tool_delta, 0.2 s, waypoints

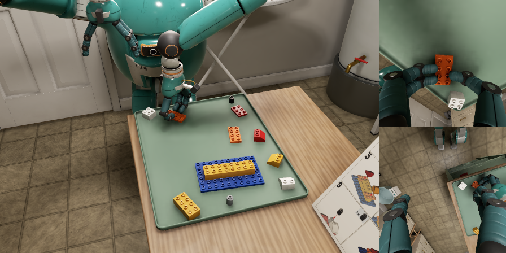R -240 449 879, 0 100 0, 100 0 -3, 126, tips 0 -75 146, 12 74 147, -12 74 147. L -66 642 822, -1 100 0, -51 0 -86, 18, tips 0 19 129, 12 -16 130, -12 -16 130. Base. Camera 658, -2 64 77, 100 3 0

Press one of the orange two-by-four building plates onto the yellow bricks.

R500500500 L510507488500500502485t500492496i500507497m500506497 B500500500
